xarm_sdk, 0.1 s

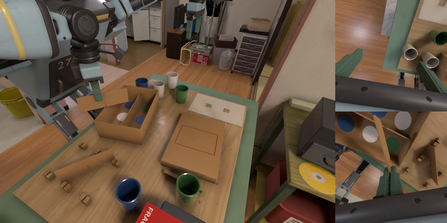R 388 -170 170, 0 0 -100, 79 -61 0, 1. L 507 339 266, 0 0 -100, 0 -100 0, 110. Base. Camera 763 -464 477, -32 70 -64, 90 44 4
right.set_servo_cartesian([388.4, -170.0, 170.1, -179.9, 0.1, 52.3])
right.set_gripper_position(11)
left.set_servo_cartesian([507.4, 339.4, 265.6, 180.0, 0.0, 0.0])
left.set_gripper_position(850)
base.move(0.0, 0.0, 0.0)

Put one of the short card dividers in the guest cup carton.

right.set_servo_cartesian([392.5, -128.3, 170.1, -179.9, 0.1, 42.8])
right.set_gripper_position(0)
left.set_servo_cartesian([507.3, 339.4, 266.0, 179.9, 0.0, 0.0])
base.move(-0.2, -0.1, 0.0)
